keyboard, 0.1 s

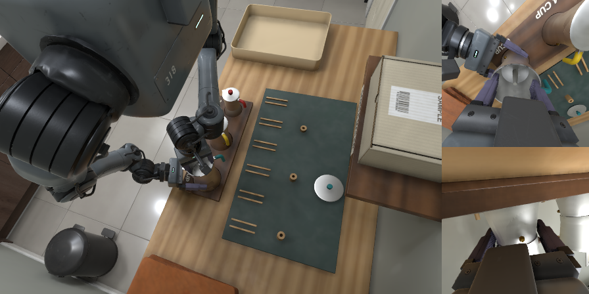R -179 900 344, 96 28 1, -1 0 100, 88. L -175 804 345, 0 100 1, 93 -1 37, 68. Base. Camera 970, -12 89 44, 99 13 0

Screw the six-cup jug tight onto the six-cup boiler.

R> x11 L> e8 z3
